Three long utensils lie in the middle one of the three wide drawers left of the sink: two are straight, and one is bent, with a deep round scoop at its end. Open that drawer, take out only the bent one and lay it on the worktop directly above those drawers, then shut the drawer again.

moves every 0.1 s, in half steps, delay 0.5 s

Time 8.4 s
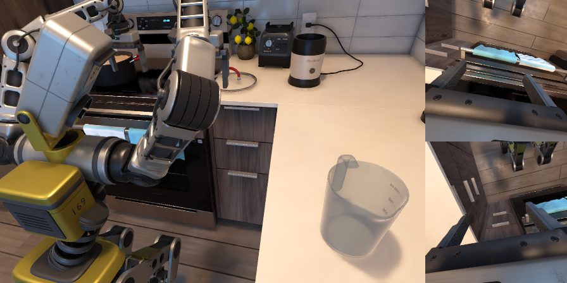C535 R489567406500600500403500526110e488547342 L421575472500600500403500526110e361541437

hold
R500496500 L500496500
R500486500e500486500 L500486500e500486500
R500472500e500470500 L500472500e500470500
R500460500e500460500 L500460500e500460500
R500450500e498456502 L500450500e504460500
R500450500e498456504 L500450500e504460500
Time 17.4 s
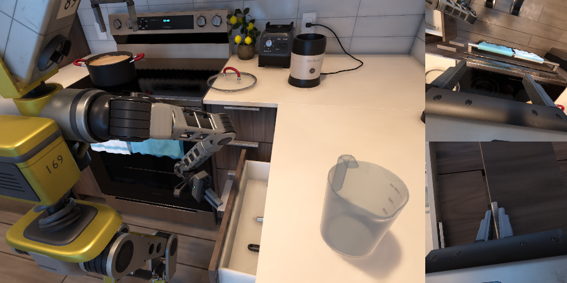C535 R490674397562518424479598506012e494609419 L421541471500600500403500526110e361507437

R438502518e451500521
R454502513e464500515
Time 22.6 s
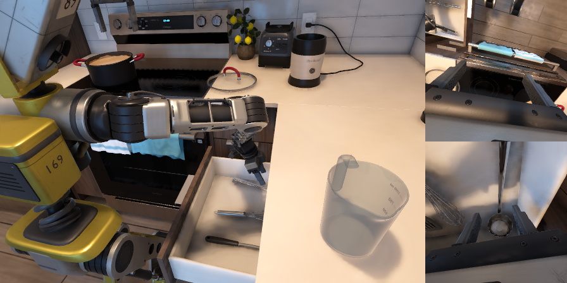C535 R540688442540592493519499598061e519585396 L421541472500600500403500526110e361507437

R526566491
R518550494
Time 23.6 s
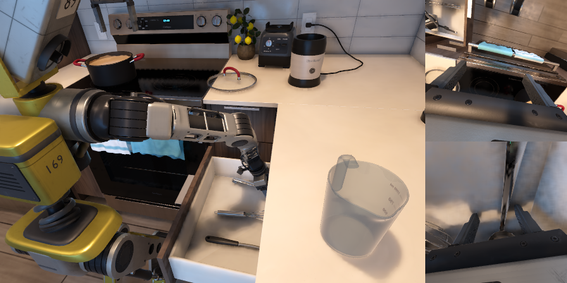C535 R548709440540592492520499598069e511601403 L421541471500600500403500526110e361507437

R500504500500500500470
hold
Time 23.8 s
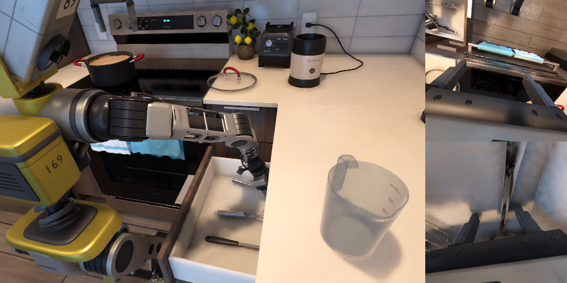C535 R548709440540592492520500598069e511601403 L421541471500600500403500526110e361507437

hold
hold
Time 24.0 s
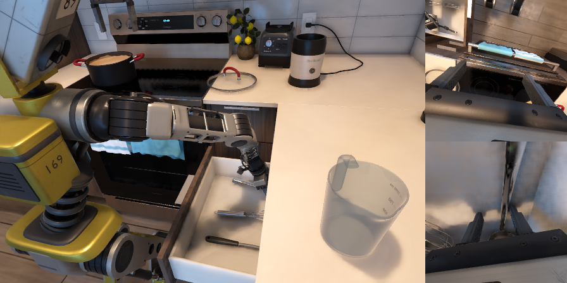C535 R548709440540591492520500598036e510601403 L420541471500600500403500526110e361507437

hold
R500498498
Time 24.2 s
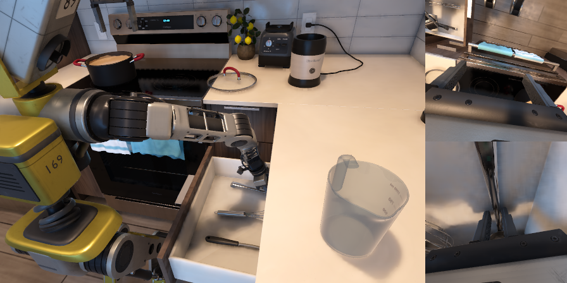C535 R548709440539592492520500598012e510602403 L421542472500600500403500526110e361507437

R496494498500500502500
R488480502502500508500
R478466507504500514500
R464454511504500520500
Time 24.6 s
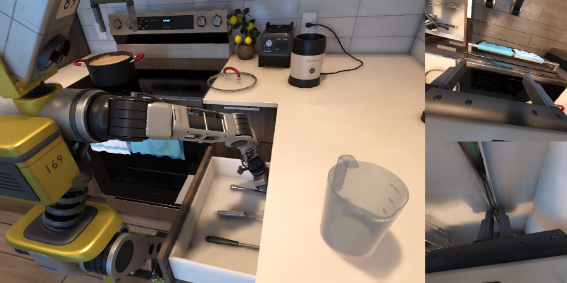C535 R548709440540591492521500598012e510602403 L421541471500600500403500526110e361507437

R448448513505500526500
R434444518505500532500
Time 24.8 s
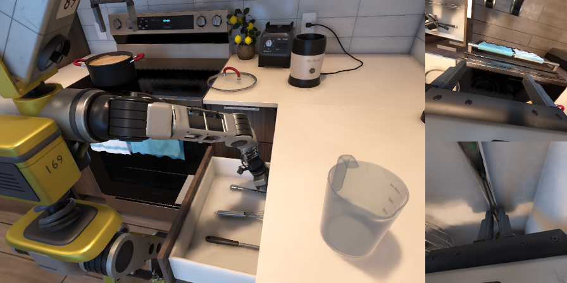C535 R548709440540592492520500598012e511601403 L421542472500600500403500526110e361507437

R426442520507500534500
R422440520507500532500
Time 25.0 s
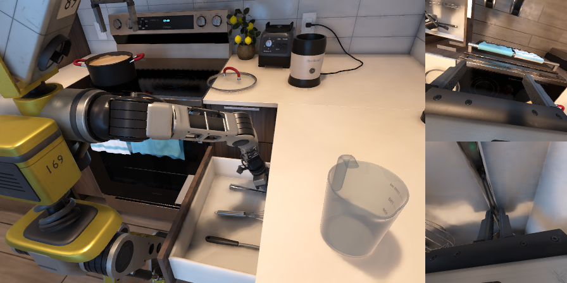C535 R546706440536593493520499598012e514597400 L421541472500600500403500526110e361507437

R422438520505500530500e514466482
R425436522505500526500
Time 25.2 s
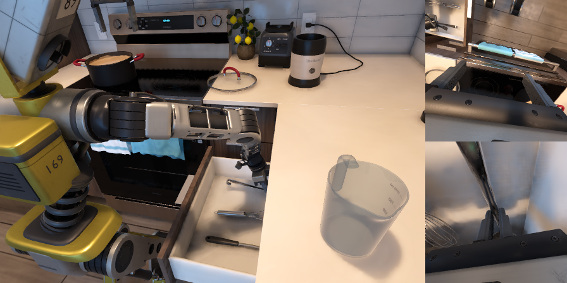C535 R543702441531595495520499598012e515595399 L421541472500600500403500526110e361507437

R428436520504500520500
R440438515502500512500
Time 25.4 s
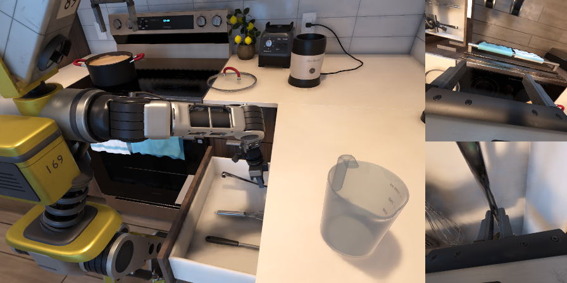C535 R537697443519598497520499598012e518590395 L421541472500600500403500526110e361507437

R452444511500500506500
R468458509
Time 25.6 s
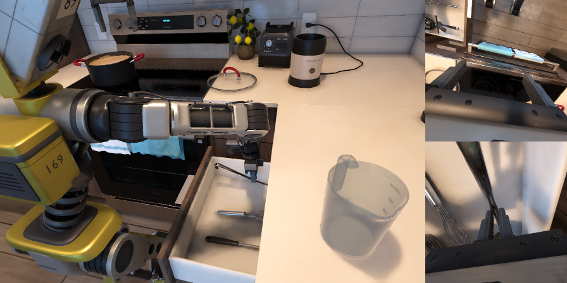C535 R526689445505600500520499598012e521585391 L421541472500600500403500526110e361507437

R480474506500500502500
R492488502
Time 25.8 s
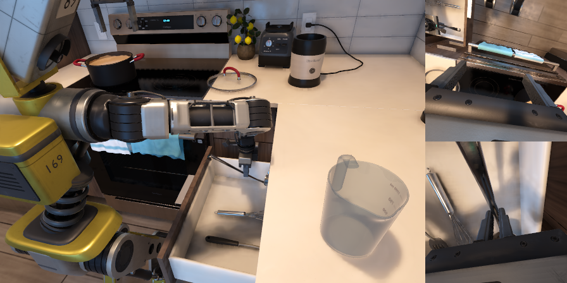C535 R518682447496600502520499598012e522582389 L421542472500600500403500526110e361506437

R498496500
hold
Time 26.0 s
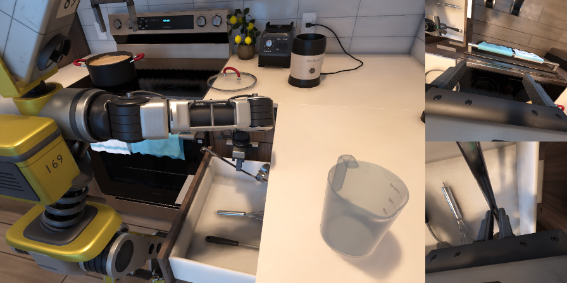C535 R512675449493600502520499598012e523580388 L421542472500600500403500526110e361506437

hold
R498488500500498496500
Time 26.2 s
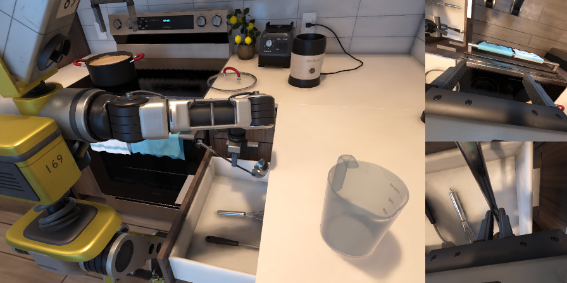C535 R509671450492600502520500598012e523579388 L421542472500600500403500526110e361506437

R496474498500494492500
R490450498502486488500
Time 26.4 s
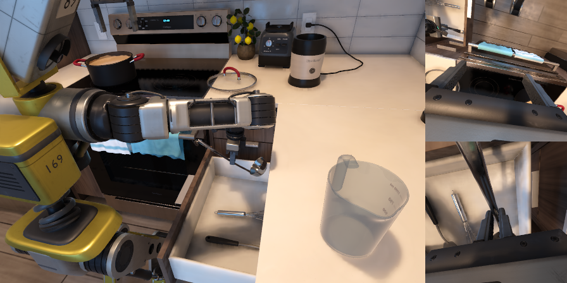C535 R509670450491600502521500598012e523579387 L421542472500600500403500526110e361506437

R488428496502480484500
R488408494502478480500
